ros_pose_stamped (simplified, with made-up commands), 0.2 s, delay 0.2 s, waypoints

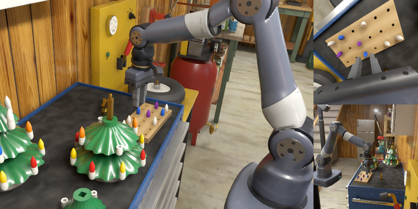R 546 -18 67, 0 0 -100, 8 100 0, 24. Base. Camera 89 762 529, 40 -79 -46, -87 -49 9
pose: {position: {x: 0.5457, y: -0.0182, z: 0.0667}, orientation: {x: 0.042, y: 0.999, z: 0.002, w: 0.000}}
gripper: {position: 0.0243}
base: {forward: 0.0000, left: 0.0000, turn_left: 0.000}

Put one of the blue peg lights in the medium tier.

pose: {position: {x: 0.5458, y: -0.0190, z: 0.0400}, orientation: {x: 0.042, y: 0.999, z: 0.002, w: 0.000}}
base: {forward: -0.0001, left: -0.0003, turn_left: 0.000}
